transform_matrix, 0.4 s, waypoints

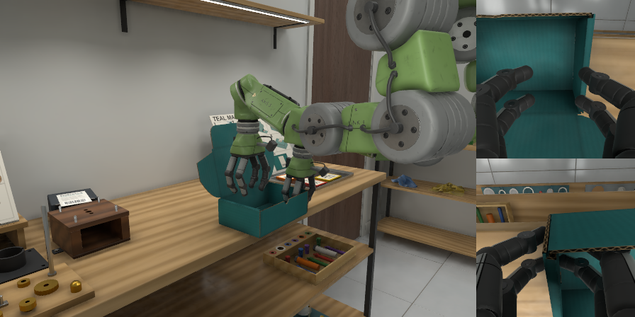R 453 -102 27, 9 0 -100, 0 100 0, 4, tips 18 -13 143, 18 8 141, -18 9 143, -18 -11 142. L 488 82 111, 0 0 -100, 0 100 0, 49, tips 18 32 147, 18 -33 147, -18 -33 146, -18 32 146. Base. Camera -120 741 377, 69 -70 -20, -72 -70 -1
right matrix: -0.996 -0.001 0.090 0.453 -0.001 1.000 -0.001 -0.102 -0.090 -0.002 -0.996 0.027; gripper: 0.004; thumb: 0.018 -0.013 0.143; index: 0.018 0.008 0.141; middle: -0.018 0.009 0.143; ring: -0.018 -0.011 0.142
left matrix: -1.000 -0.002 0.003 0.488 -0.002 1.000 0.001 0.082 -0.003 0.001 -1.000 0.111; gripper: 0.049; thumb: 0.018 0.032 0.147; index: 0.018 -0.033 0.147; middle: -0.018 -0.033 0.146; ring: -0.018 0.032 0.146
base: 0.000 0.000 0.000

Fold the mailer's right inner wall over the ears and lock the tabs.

right matrix: -0.996 -0.001 0.087 0.453 -0.001 1.000 -0.001 -0.104 -0.087 -0.002 -0.996 0.025; gripper: 0.000; thumb: 0.018 0.001 0.138; index: 0.018 -0.013 0.131; middle: -0.018 -0.011 0.133; ring: -0.018 0.010 0.133
left matrix: -1.000 -0.001 0.004 0.489 -0.001 1.000 -0.020 0.080 -0.004 -0.020 -1.000 0.112; gripper: 0.050; thumb: 0.018 0.033 0.147; ring: -0.018 0.033 0.146
